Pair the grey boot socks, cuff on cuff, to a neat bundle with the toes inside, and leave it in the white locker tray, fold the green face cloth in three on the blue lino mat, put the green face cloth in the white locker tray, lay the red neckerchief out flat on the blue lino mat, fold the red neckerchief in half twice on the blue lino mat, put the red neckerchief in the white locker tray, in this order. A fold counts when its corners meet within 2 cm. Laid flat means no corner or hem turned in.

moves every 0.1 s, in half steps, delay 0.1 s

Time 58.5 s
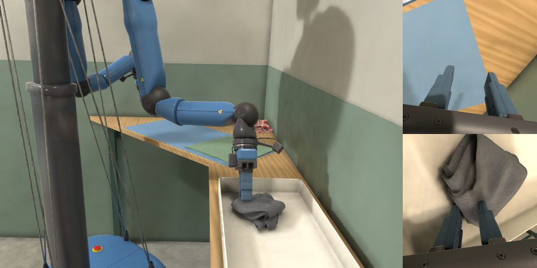C516 R532603451500589454499454411034e465550520 L430581664510599511475492596047e373552604

R500496502
R500480510
R500462518
R501452522
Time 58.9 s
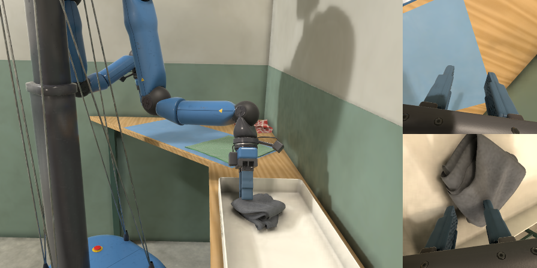C516 R532603451499589454499454411041e465550521 L430581664510599511475492596047e373551604

R499448523502500500500
R499436523513500495500
R500422520525498492500
R502414520531496491500
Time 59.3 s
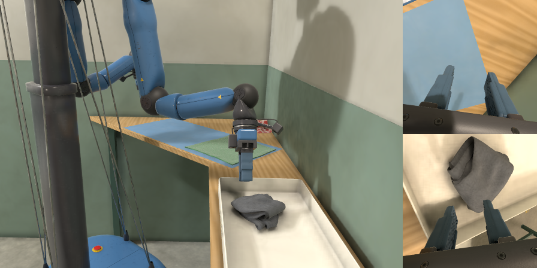C516 R532589457501591458498458409041e464550522 L430581664510599511475492596047e373551604

R500416518529496492500
R498448511517498494500
R501482504
hold
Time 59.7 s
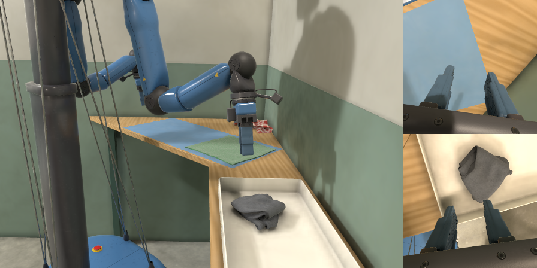C516 R532573460508597475499475403041e468549517 L430581664510599511475492596047e373551604

L500500500
R501502506500498502500 L500500498
R510504537500484502500 L503500487500504500500
R520506571500470502500 L507502478500510500500
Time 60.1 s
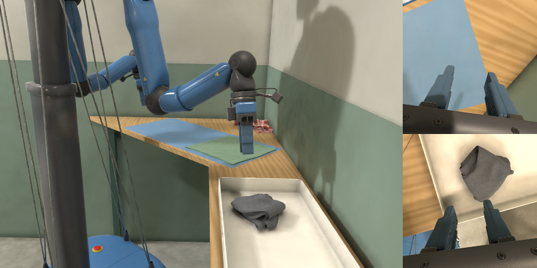C516 R532573461507597476500476403041e468549517 L430581664510599511475492596047e373551604

R523506587499464504500 L507504476500512500500
R524506591499462504500 L507504476500510502500
R524506591498462502500 L509502476498510502500
R522506589500464502500 L509502476498510500500
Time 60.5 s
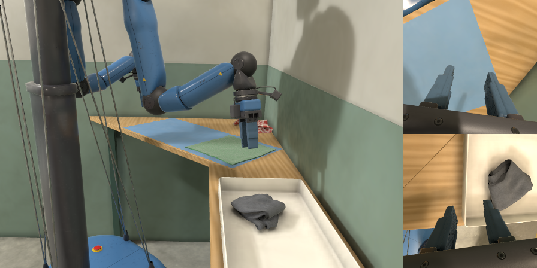C516 R537574476510597477521475405041e465550523 L432582659510599510481492598047e371552602

R519508588501464504500 L509502474500510500500
R515508587499462504500 L506502472500512502500
R509508588501462504500 L506504472500512502500
R503506589501462504500 L507504474500510500497
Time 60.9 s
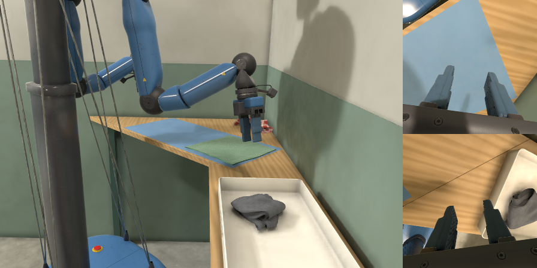C516 R542576499514597480551475418041e462551527 L434583653510599509491492599047e370552600

R499506590501460504500 L507502474498510500500
R493508590503460503500 L505502474498512500495
R487508589503460503500 L505502474500512502500
R483506590503460503500 L504504472500512502500
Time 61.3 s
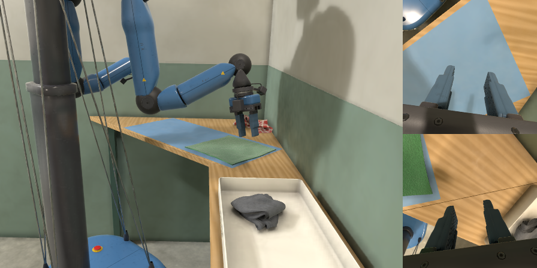C516 R541578519516597485574478437041e458551529 L435583647510599508499492600042e368552599

R478506587503460503500 L504504471498512500500
R476508585503458503500 L504502471498512500497
R471508584503458503500 L502502473500512502500
R465508581501458504500 L502504473500512502500
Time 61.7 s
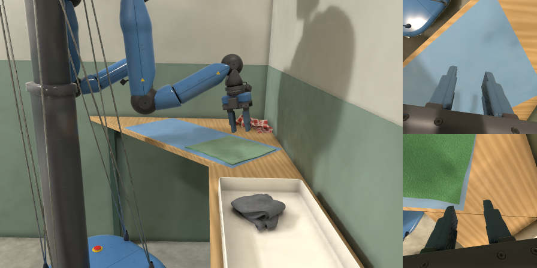C516 R537580538518598491591480463041e453552530 L436584641509599507509492599039e366552598

R460508578501458504500 L502504471498512500500
R455508575503456503500 L500502471498512500500
R448508573503456505500 L500502471498512500500
R444508570501456506500 L500504471498512502500
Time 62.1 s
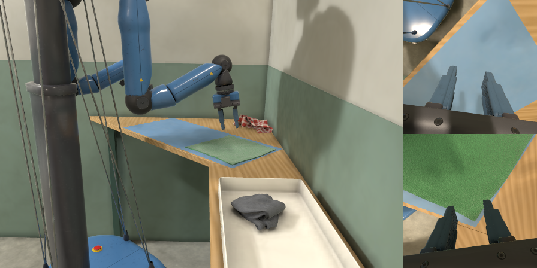C516 R528581556517598497598483494041e449552529 L437585635509599506518493598039e363551597

R441508566501456504500 L500504471498512502500
R438508563503456503500 L498504472498514502500
R435510557501454506500 L497504470500514500500
R432508554501452506500 L497502470500514500500
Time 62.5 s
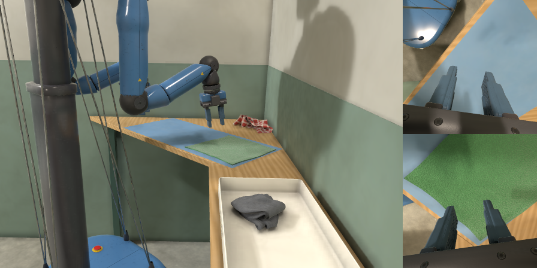C516 R515583571514599502595486527041e445551525 L436586628508600504528494596039e361551597

R427508549499452506500 L496502470498514500500
R424508543499450504500 L494504471498514502500
R422508538499450504500 L494504471498514502500
R417510534499450506500 L496504470498514500500
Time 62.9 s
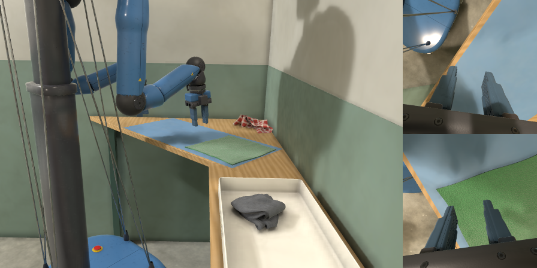C516 R499585581509599505579489560041e443551521 L435587622507600503538494592039e358551597

R417510534499450506500 L496504470498514500500
R425508531499454504500 L494504473498512500500
R453506519498472502500 L496502482500508500500
R483502506
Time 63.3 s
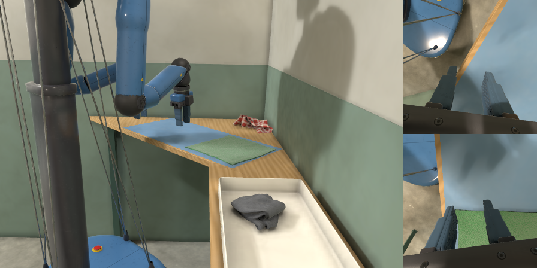C516 R481587589504600506552492585041e444550517 L434588615507600502547495588039e355550597

hold
R502500500500500502500
hold
hold
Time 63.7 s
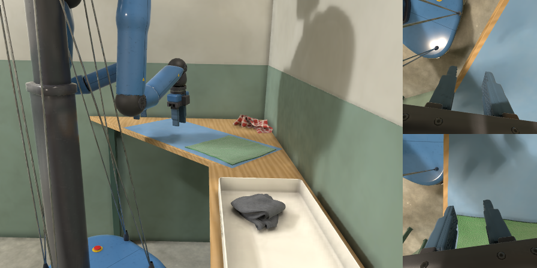C516 R479587589503600506548493587041e444550516 L434588614507600502548495587039e355550597

B500499499
B502492492
B506480478
B510467464
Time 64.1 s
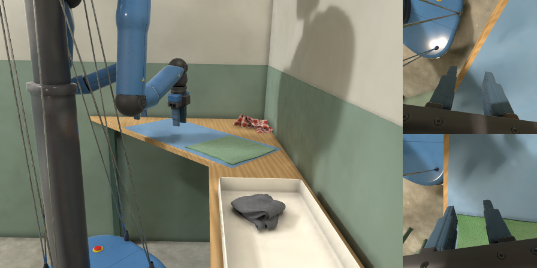C516 R480587588503600506549493587041e445550515 L435588614507600501549495587039e356550597

B513455453
B514447444
L505500497500500502500 B515444439
L499498496 B514445441
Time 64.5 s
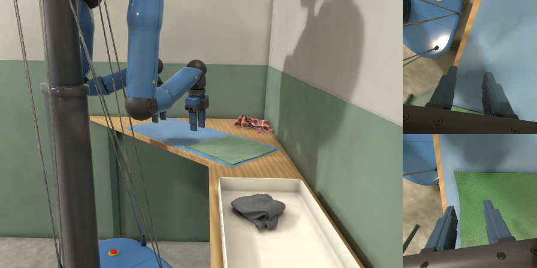C516 R503588568504600505561493579041e457550500 L462588599507600500561495579039e380550593

B513450446
B511458454
B508469465
B505483480
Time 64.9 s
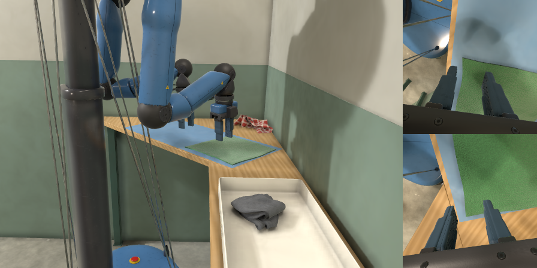C516 R525588538504600505573493568041e468550480 L489588576507600500573495568039e408550585

hold
hold
hold
hold
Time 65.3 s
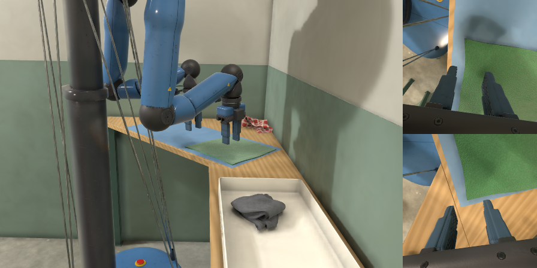C516 R528588532505600505575493565041e470550476 L494588571507600499575495565039e414550582

hold
hold
hold
L498500502
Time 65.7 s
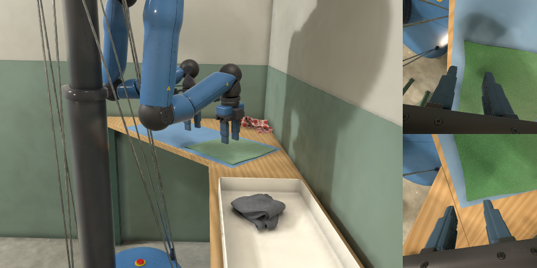C516 R528588533505600505575493565041e470550476 L494588571507600499575495566039e414550583

hold
hold
R498526500498498502497 L498524498500498502500
R497552503497496505500 L496550499501496506500
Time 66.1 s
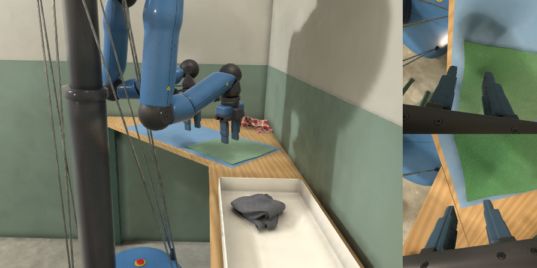C516 R528587533505600505575493565041e470550476 L494588572507600499575495566039e414550582

R495558505495496505500 L492560500502496508500
R495556505495498503500 L492558500499496506500
R495554505497498503500 L492554502499498504500
R495548503498496502500 L492548502501498504500
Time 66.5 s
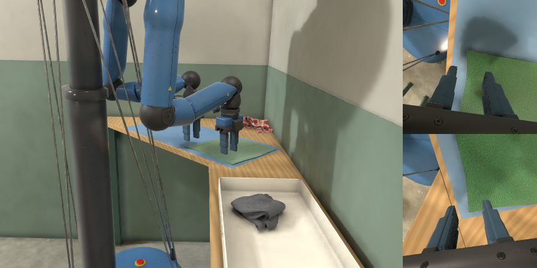C516 R527600534501600501574498567038e471551476 L493600572502600500574499568039e413550583

R496538501 L496538499
R498526500500500500500 L500526498
R500514500 L500512500
R500506500500500500491 L500504500500500500490
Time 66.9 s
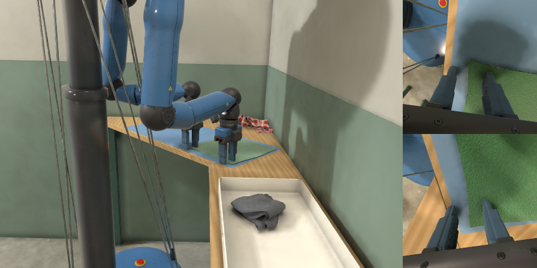C516 R526608534500600500573500569038e471551476 L492608572500600500573500569039e412550583

R505506503 L503506503
R508506507498500502482 L508506507498500502481
R510506508 L510504508
R510506508498500502479 L510504510498500500472
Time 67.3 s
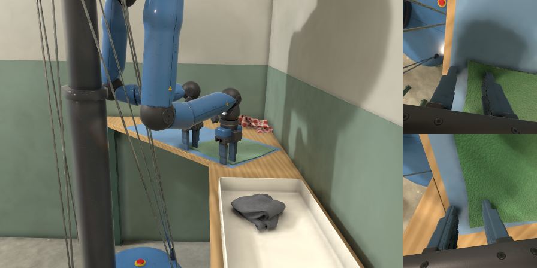C516 R527608535501600500573499569033e472551477 L492608572500600500573499569039e413550582

R508506507 L508506508
R505506505500500500493 L506506507500500502493
R505506503500500500493 L505506505500500502494
hold
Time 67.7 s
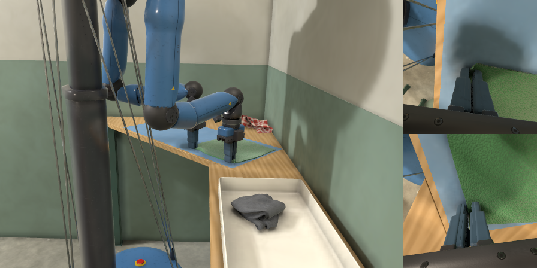C516 R529608537500600500573500569009e473551479 L494608574501600500573500569006e415551582

hold
hold
L500506502500500500490
hold
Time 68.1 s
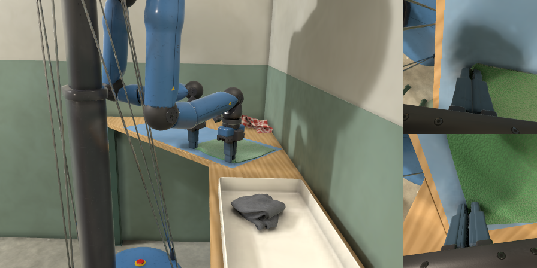C516 R529608537500600500573500569008e474551479 L494608574500600500573500569005e415551582

L500506502
hold
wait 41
R504504501 L500504502
R507490505498500502500 L505488505498500502500
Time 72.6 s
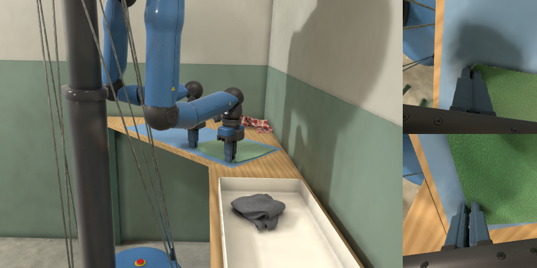C516 R529608537500600500573500569008e474551479 L494608574501600500573500569004e415551582

R510472508497500503500 L508472508497500505500
R512462510497500503500 L510462510497500505500
R510462508497500503500 L508462508499500504500
R505476503 L503476505498500502500
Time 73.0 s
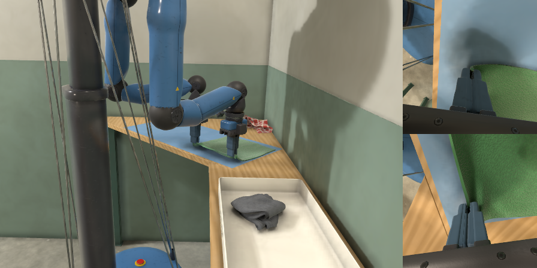C516 R531602539498600498573503569005e476552482 L496602576498600498573503568003e417551581

R500490500 L500492502
hold
hold
hold
R521482520502500500500 L521482520498500498500
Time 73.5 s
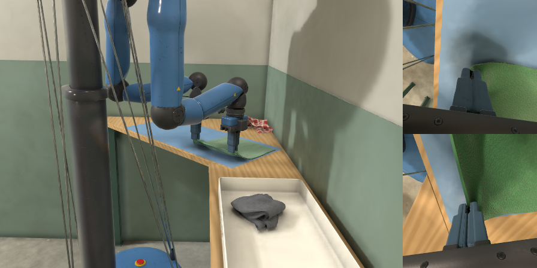C516 R531600539498600497573503569005e477552483 L496600576497600497573504568003e419551581

R542466540503500497500 L541464538495500497500
R553472548 L552470548495498497500
R556488551 L555490554496498499500
R556510551493500508500 L554510552495500505500
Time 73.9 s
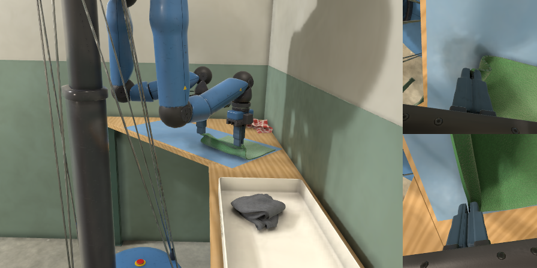C516 R538595546499600499573501569005e484551490 L504595583499600494573505569003e426552580

R549524547488500513500 L549522545494502510500
R529518528492500508500 L529518528497500507500
L508506508500500502500
hold
